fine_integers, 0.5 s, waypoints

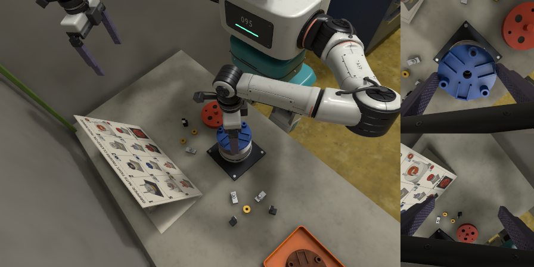R 541 -225 362, 0 0 -100, -82 -58 0, 128. L 396 175 153, 0 0 -100, -66 -75 0, 115. Base. Camera 654 481 866, -22 -47 -86, -74 65 -16
54093,-22548,36201,-27878,14463,36,12800,39605,17526,15287,-29390,11055,11,11513,0,0,0

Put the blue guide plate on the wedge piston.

54054,-22457,36223,-27877,14462,33,12800,39559,17475,14099,-29395,11056,5,10515,-13,4,0
